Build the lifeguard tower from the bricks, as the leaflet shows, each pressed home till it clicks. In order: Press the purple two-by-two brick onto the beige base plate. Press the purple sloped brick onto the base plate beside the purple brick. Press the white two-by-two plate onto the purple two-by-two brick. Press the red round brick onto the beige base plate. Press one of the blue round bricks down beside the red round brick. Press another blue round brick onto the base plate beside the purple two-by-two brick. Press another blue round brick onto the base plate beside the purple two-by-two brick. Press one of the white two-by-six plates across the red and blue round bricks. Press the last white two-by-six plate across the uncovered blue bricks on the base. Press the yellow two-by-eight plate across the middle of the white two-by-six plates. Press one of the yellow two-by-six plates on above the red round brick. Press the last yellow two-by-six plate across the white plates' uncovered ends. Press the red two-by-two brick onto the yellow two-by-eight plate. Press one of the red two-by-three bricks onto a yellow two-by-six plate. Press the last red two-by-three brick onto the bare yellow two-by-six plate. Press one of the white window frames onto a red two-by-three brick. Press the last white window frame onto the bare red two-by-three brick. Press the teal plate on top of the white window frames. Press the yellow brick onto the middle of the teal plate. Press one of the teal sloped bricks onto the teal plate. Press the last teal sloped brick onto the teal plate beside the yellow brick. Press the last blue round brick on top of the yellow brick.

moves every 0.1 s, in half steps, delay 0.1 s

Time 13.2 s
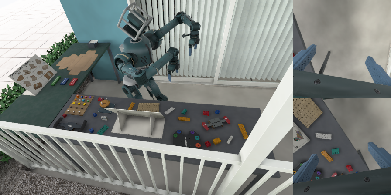C546 R522713504500600500556500583110e465669457 L570702568500600500555500584110e555655643

hold
R500500498500500500460
R492500490500502500460
R483498475500506500460
R468496453500514500460
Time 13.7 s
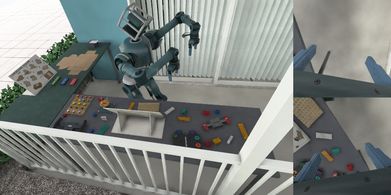C546 R521713503500600500557500582094e464669456 L570702569500600500555500584110e555655643

R455494432500520500460
R443492418500522500466
R440492410500524500500
R438492407500526500500
R438492407500526502500e407506480
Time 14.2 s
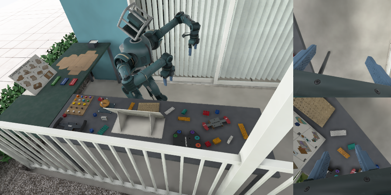C546 R508711483501600501571499570052e445671448 L570702568500600500555500584110e555655643

R438492405498526502500e408506486
R438492405498526500500e412510493
R438494407500526500500e418510499
R438494405500526502500
R438492407500524502500
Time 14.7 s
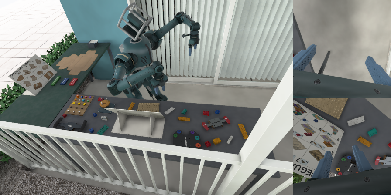C546 R491709458500600501586499551046e421674445 L570703569500600500555500584110e555655643

R438490405500526500500
R438492407498526500500
R438494407498526500500
R438494407500526502500
R440492408500526500500
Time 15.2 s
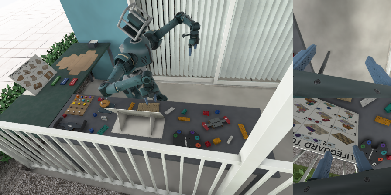C546 R474707433500600500596500529046e405677447 L570702568500600500555500584110e555655642

R440492408498526500500
R440494408498526500500
R440502408500524502500
R440514410500524502500
R447540420498520500500
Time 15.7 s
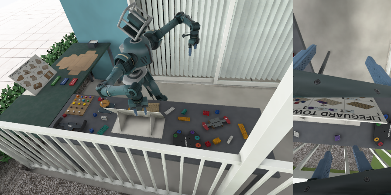C546 R456707406500600501600500504046e400679448 L570702568500600500555500584110e555655643

R455564430498514500500e490506504
R472582453
R487584475
R496566492
R500542498
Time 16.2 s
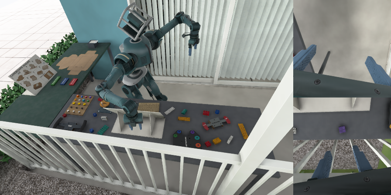C546 R449725395500600500600500498046e398681449 L570702568500600500555500584110e555655643

R502520500
hold
hold
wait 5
R500510500
R500524500
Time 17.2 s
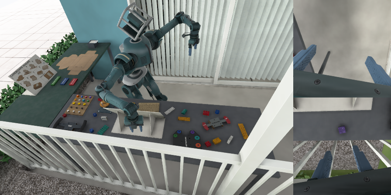C546 R449728395500600500600500498046e397682449 L570702568500600500555500584110e555655643

R500546498
R500564498
R500578498
R500582498
R500582498
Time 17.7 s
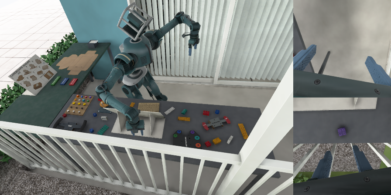C546 R449742395500600500600500498046e397684449 L570702568500600500555500584110e555655643

R500582500
R502576502
R502570504
R502564506500502498500
R502558510
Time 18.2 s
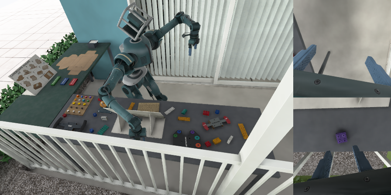C546 R449763395500600500600500498046e399688448 L570702568500600500555500584110e555655643

R502546508500500500500
R502530506e506500498
R500514502
hold
R500500500
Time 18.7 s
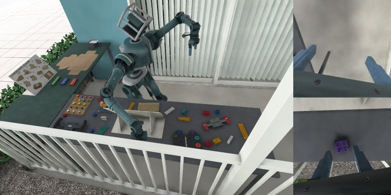C546 R449773397500600500600500497046e401690448 L570702569500600500555500584110e555655642

hold
hold
hold
Re506486496
hold
Re506482496
